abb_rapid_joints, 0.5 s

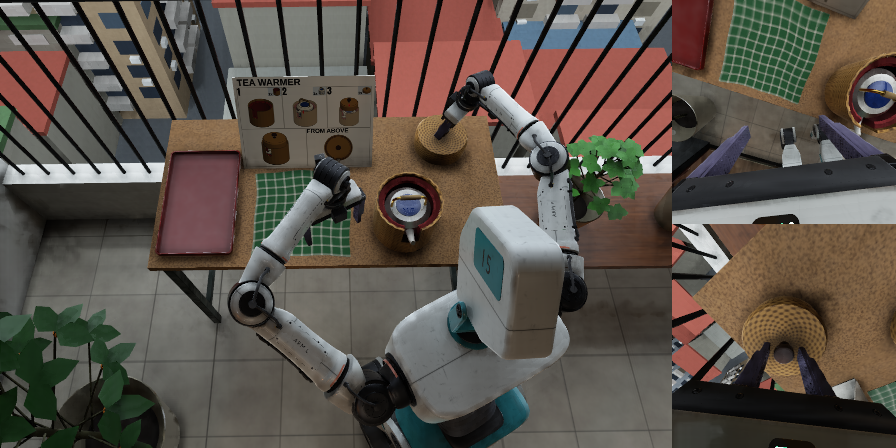R joints 104 33 -125 39 -57 71 -21, 664 -391 82, 20 8 -98, -35 94 1, 51. L joints 118 29 -94 91 -66 99 -117, 451 119 239, 0 0 -100, 0 -100 0, 128. Torso joints 269. Base. Camera -9 341 1335, 38 -19 -90, -46 -89 -1
T_ROB_R: MoveAbsJ [103.7,33.4,-125.0,39.4,-56.5,70.6,-21.3], vmax, fine, tool0;
T_ROB_R: g_MoveTo 50.9;
T_ROB_L: MoveAbsJ [117.7,28.9,-94.0,90.7,-65.6,99.0,-117.1], vmax, fine, tool0;
T_ROB_L: g_MoveTo 128.0;
Set_torso [268.6];
Set_base [0.0,0.0,0.0];

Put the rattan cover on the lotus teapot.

T_ROB_R: MoveAbsJ [103.1,32.8,-125.0,38.8,-56.7,70.3,-21.3], vmax, fine, tool0;
T_ROB_R: g_MoveTo 10.9;
Set_base [-0.3,-0.1,0.0];
